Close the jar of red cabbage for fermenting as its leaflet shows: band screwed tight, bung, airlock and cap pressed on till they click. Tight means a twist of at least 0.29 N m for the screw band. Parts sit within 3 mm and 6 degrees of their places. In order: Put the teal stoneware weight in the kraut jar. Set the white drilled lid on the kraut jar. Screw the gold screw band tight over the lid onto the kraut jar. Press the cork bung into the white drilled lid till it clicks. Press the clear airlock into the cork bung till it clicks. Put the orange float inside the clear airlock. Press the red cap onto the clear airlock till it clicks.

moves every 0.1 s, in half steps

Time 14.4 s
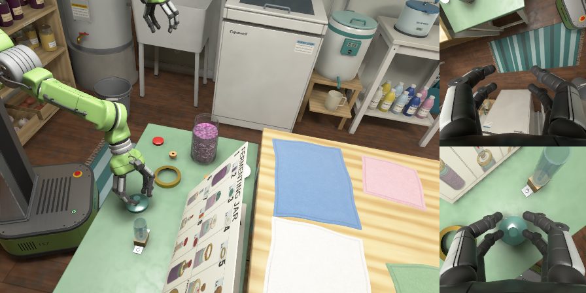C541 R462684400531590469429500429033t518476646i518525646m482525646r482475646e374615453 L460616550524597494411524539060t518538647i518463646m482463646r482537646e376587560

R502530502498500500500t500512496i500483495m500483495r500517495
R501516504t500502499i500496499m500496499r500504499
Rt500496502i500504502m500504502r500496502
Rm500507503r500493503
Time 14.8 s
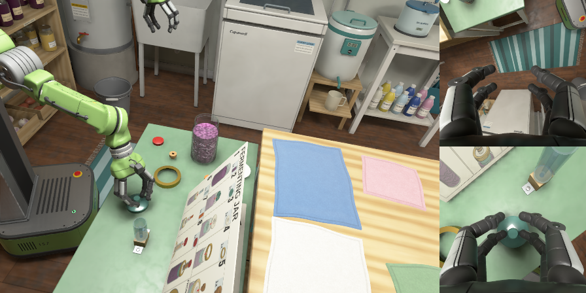C541 R462688400531590468429499430026t518478646i518520646m482521646r482479646e375615453 L459616550524597494411525539060t518538647i518463646m482463646r482537646e375587560

hold
Rm500502500r500498500
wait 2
Rm500490500r500510500
Rm500487498r500513498
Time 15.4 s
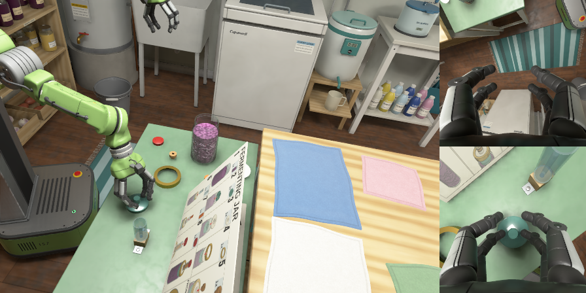C541 R462688400531590468429499429030t518477647i518523647m482519647r482481647e375615453 L460616550524597494411524539060t518538647i518463646m482463646r482537646e376587560

Rm500487497r500513497
Rm500485495r500514495
Rm500484494r500516494
Rr500515494
Rm500485494
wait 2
R503480506500498500500
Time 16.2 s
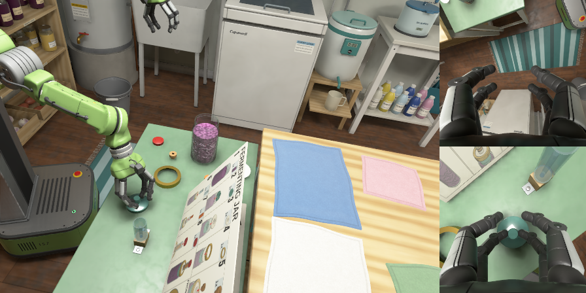C541 R462688400531590468429499429030t518477647i518523647m482517646r482484646e375615453 L460616550524597494411524539060t518538647i518463646m482463646r482537646e376587560

R508460513500496500500
R522444535500488500500
R538440559500482502500
R546436571500480502500
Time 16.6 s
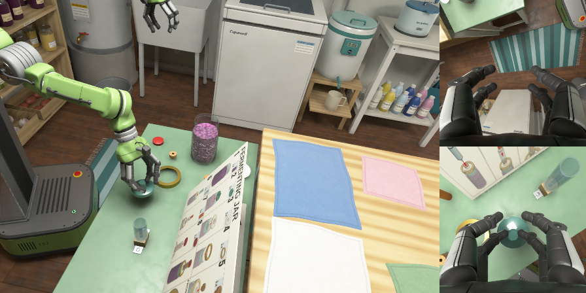C541 R467676408534589471436499423030t518477647i518523647m482516646r482484646e375613455 L459616550524597494411524539060t518538647i518463646m482463646r482537646e375587560

R551436575500480502500
R551434577500478500500
R551434575502478500500
R549436575502478500500
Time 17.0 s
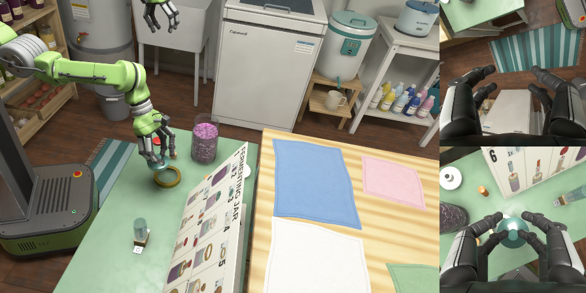C541 R478661424538589477449500414030t518477647i518523647m482516646r482484646e379609458 L460616550524597494411524539060t518538647i518463646m482463646r482537646e376587560

R551436575500478500500
R549436575500478502500
R551436575502478502500
R548438573502478500500
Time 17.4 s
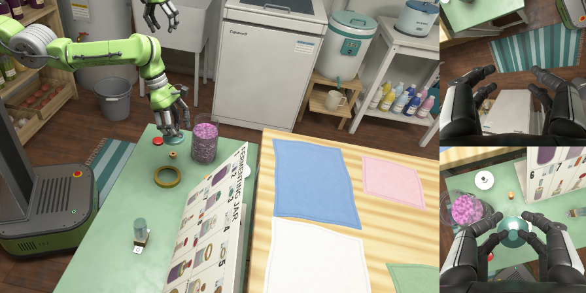C541 R488647440541590484464500407030t518477647i518523647m482516646r482484646e387602461 L460616550524597494411524539060t518538647i518463646m482463646r482537646e375587560

R546442568500480500500
R535456553500486500500
R524470537500490500500
R513488520
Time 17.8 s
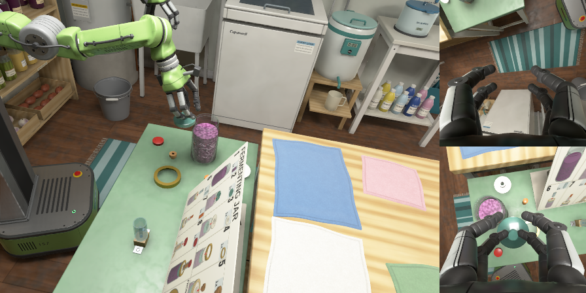C541 R494639449543589487473499404030t518477647i518523647m482516646r482484646e393597464 L460616550524597494411524539060t518538647i518463646m482463646r482537646e375587560

R505496507502498500500
hold
hold
hold
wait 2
